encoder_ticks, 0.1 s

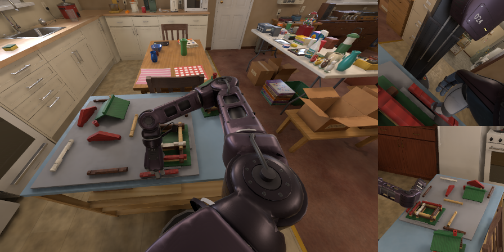R joints 82 53 -99 119 116 -72 -84, 316 -118 881, 0 0 -100, -79 62 0, 22, tips 13 22 105, 20 57 106, 5 56 106, -8 34 56, -18 33 50. Torso joints 638. Base. Head -45 49. Camera 106 -57 1356, 47 -46 -76, -70 -71 0
2978,2649,924,3400,3363,1228,1091,22,13,22,105,20,57,106,5,56,106,-8,34,56,-18,33,50,638,0,0,2048,1539,2606

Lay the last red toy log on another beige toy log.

2973,2649,922,3399,3358,1231,1089,22,13,22,105,20,57,106,5,56,106,-8,34,56,-18,33,50,638,0,0,2048,1540,2606
